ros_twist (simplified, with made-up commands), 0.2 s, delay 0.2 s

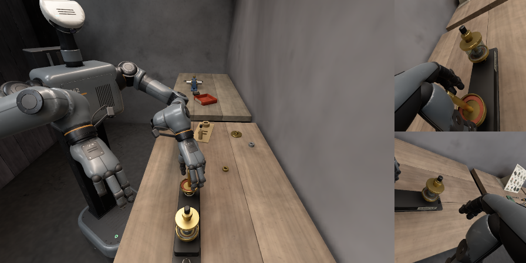R 548 -224 199, 0 0 -100, 98 -18 0, 96, tips 17 -13 122, 29 106 123, 6 107 125, -13 40 67. L 635 -13 99, 1 -4 -100, -92 39 -3, 61, tips 17 -7 123, 27 -85 125, 6 -85 125, -13 -40 66. Base. Camera 890 -379 564, -45 72 -52, 84 54 2

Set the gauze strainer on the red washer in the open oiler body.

right_twist: {linear: {x: 0.000, y: 0.000, z: 0.000}, angular: {x: 0.00, y: 0.00, z: 0.00}}
right_gripper: {position: 0.096}
right_thumb: {thumb_x: 0.000, thumb_y: 0.000, thumb_z: 0.000}
right_index: {index_x: 0.000, index_y: 0.000, index_z: 0.000}
right_middle: {middle_x: 0.000, middle_y: 0.000, middle_z: 0.000}
right_ring: {ring_x: 0.000, ring_y: 0.000, ring_z: 0.000}
left_twist: {linear: {x: 0.002, y: 0.011, z: 0.225}, angular: {x: 0.00, y: 0.00, z: 0.00}}
left_gripper: {position: 0.058}
left_thumb: {thumb_x: 0.000, thumb_y: -0.014, thumb_z: 0.000}
left_index: {index_x: 0.001, index_y: 0.013, index_z: 0.000}
left_middle: {middle_x: 0.000, middle_y: 0.016, middle_z: 0.000}
left_ring: {ring_x: 0.000, ring_y: 0.000, ring_z: 0.000}
cmd_vel: {linear: {x: 0.000, y: 0.000}, angular: {z: 0.00}}
